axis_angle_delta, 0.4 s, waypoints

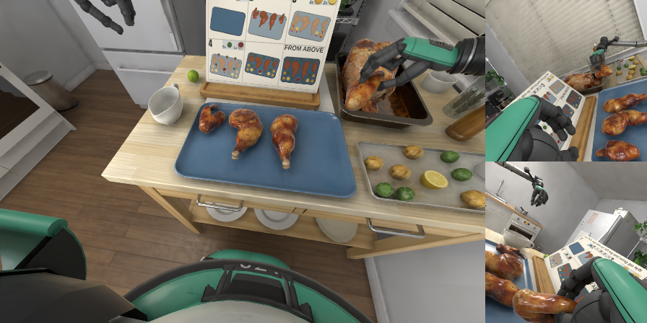R 553 -231 171, 14 54 -83, 36 75 56, 13, tips 14 30 124, 22 57 124, 6 58 124, -10 43 56, -22 42 51. L 530 341 279, 0 -44 -90, -43 81 -39, 14, tips 15 -32 124, 24 -62 125, 6 -61 125, -10 -40 66, -22 -39 60. Base. Head 9 50. Camera 116 11 412, 55 10 -83, 15 -99 -1

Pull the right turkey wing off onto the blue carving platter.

right position: -1.9 3.8 -5.4; rotation: 0.41 0.19 0.89 17.7; gripper: 0.0; thumb: 0.3 3.0 -1.2; index: -0.2 -1.4 -0.6; middle: -0.1 -1.6 -0.9; ring: 0.0 0.0 0.0; little: 0.0 0.0 0.0
left position: 0.0 0.0 0.0; gripper: 1.4; thumb: 0.0 0.1 0.0; index: 0.0 0.0 0.0; middle: 0.0 0.0 0.0; ring: 0.0 0.0 0.0; little: 0.0 0.0 0.0
base: 0.0 0.0 0.0
